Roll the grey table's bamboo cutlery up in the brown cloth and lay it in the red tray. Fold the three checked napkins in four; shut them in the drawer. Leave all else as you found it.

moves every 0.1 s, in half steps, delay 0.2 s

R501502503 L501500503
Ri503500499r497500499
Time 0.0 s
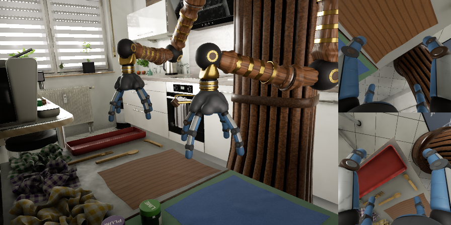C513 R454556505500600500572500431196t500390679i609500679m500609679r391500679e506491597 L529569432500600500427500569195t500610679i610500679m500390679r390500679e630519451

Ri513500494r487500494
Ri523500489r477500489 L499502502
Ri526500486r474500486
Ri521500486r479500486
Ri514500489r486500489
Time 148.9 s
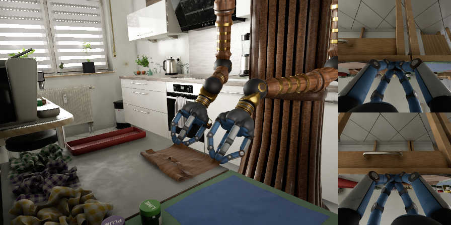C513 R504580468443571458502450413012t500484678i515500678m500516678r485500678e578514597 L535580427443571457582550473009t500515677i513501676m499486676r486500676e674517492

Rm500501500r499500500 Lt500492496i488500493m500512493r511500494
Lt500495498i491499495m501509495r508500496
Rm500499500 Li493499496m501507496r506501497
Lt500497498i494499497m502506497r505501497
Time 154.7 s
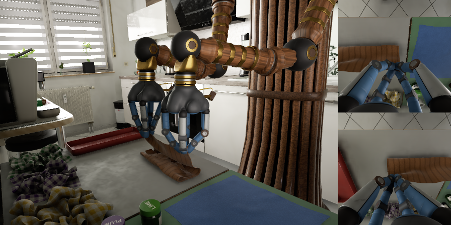C513 R476561446495600497486496401001t500490682i510499684m498510684r488501683e553509524 L506563406495600497599504485003t500512676i510502675m499489676r488500676e607500450

R492504499501500496500 L494504498
L498500499501500498500
hold
hold
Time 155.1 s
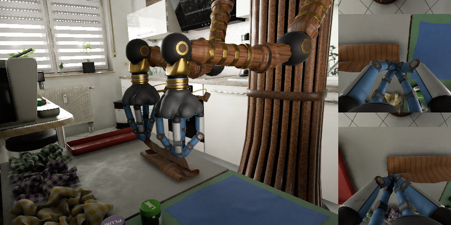C513 R473562444500600500486500401001t500490682i510499684m498510684r488501683e549506519 L503564404500600500599500485003t500512676i510502675m499489676r488500676e601495447

hold
R497502501501500498500 L497502501
R496504499 L496504499
R494506498501500498500 L494506498501500498500
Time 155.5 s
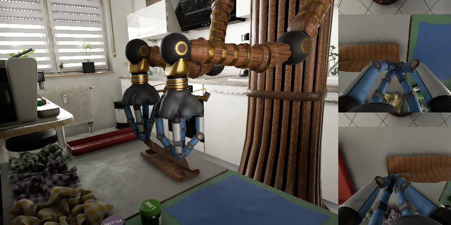C513 R473562444500600500486500401001t500490682i510499684m498510684r488501683e549506519 L504564404500600500599500485003t500512676i510502675m499489676r488500676e601495447

R493508497503500497500 L493506497
R491510496503502497500 L491506496503500497500
R491510494501502496500 L491510496
R491512496501500496500 L491510496501500496500
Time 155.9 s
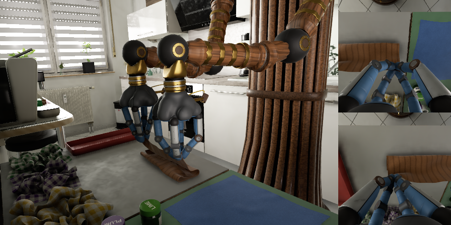C513 R472564443502600502486502401001t500490682i510499684m498510684r488501683e547504515 L502565402502600501599499485003t500512676i510502675m499489676r488500676e597492445

R491512496503500497500e476470458 L493512497501500496500
R491512494503500497500 L493510497501500496500
R493512495501500496500 L495510496503500497500
R492512499501500496500 L493510495503500497500
